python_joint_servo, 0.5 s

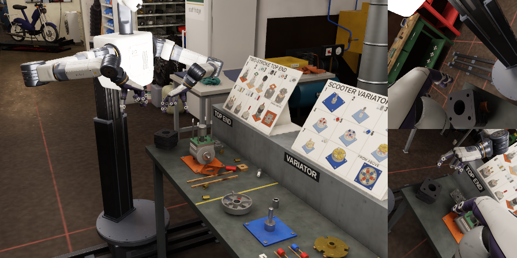R joints 98 96 -91 121 124 -75 -60, 358 -340 294, 4 0 -100, 13 99 0, 96, tips 15 -12 123, 23 104 125, 7 107 125, -10 40 66, -21 39 60. L joints 68 26 -78 109 106 -81 -79, 351 -11 184, 7 -14 -99, 90 43 0, 96, tips 15 12 123, 24 -105 124, 6 -106 125, -10 -40 66, -21 -39 60. Torso joints 802. Base. Camera 1370 -1501 787, -49 79 -36, 85 52 -1
right.servo_j([1.716, 1.669, -1.585, 2.114, 2.157, -1.305, -1.046])
right.gripper.move(0.096)
right.move_thumb(0.015, -0.012, 0.123)
right.move_index(0.023, 0.104, 0.125)
right.move_middle(0.007, 0.107, 0.125)
right.move_ring(-0.010, 0.040, 0.066)
right.move_little(-0.021, 0.039, 0.060)
left.servo_j([1.190, 0.456, -1.362, 1.905, 1.847, -1.406, -1.373])
left.gripper.move(0.096)
left.move_thumb(0.015, 0.012, 0.123)
left.move_index(0.024, -0.105, 0.124)
left.move_middle(0.006, -0.106, 0.125)
left.move_ring(-0.010, -0.040, 0.066)
left.move_little(-0.021, -0.039, 0.060)
torso.move(0.802)
base.move(0.000, 0.000, 0.000)

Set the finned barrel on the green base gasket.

right.servo_j([1.750, 1.664, -1.537, 2.014, 2.272, -1.573, -1.249])
right.move_index(0.023, 0.106, 0.124)
left.servo_j([1.142, 0.175, -1.485, 1.642, 1.813, -1.500, -1.760])
left.move_index(0.023, -0.106, 0.124)
torso.move(0.803)
